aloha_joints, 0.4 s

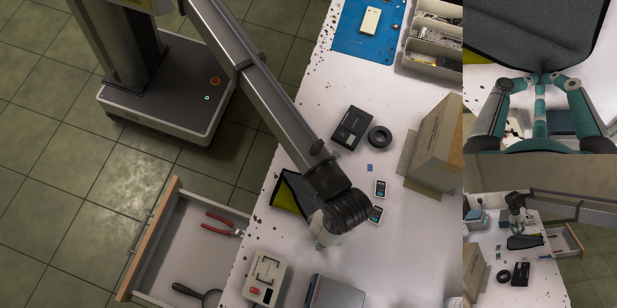R joints 39 253 253 -2 -88 -6, 789 -600 276, 0 -5 -100, 85 -53 2, 3, tips 0 -10 145, 9 5 145, -7 4 147. Torso joints 531. Camera 637 -836 1242, -14 35 -93, 93 36 0
[0.672, 0.253, 0.253, -0.037, -1.543, -0.112, 0.02, 0.000, -0.010, 0.145, 0.009, 0.005, 0.145, -0.007, 0.004, 0.147, 0.531]

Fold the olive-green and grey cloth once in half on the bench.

[0.609, 0.231, 0.231, -0.270, -1.385, -0.024, 0.22, 0.000, 0.015, 0.129, -0.022, -0.013, 0.120, 0.026, -0.015, 0.116, 0.531]
